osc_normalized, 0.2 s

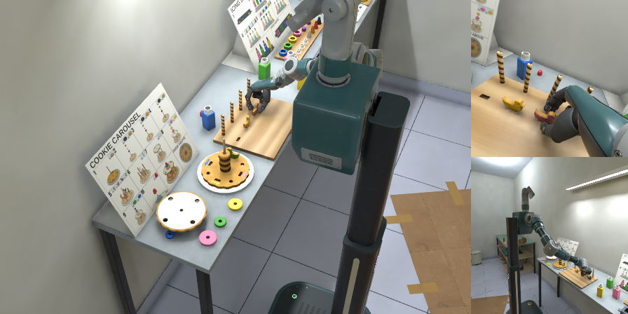R 436 -467 39, 11 33 -94, 99 -7 9, 22, tips 15 28 124, 24 65 125, 7 65 125, -10 40 66, -21 39 59. Base. Camera -202 1114 1530, 29 -63 -72, -92 -40 -2

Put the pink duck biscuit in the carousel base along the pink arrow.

[0.000, 0.000, 0.000, 0.000, 0.000, 0.000, 0.69, -0.001, 0.032, 0.000, 0.000, -0.019, 0.000, 0.000, -0.033, 0.004, 0.000, 0.000, 0.000, 0.000, 0.000, 0.000, 0.000, 0.000, 0.000]
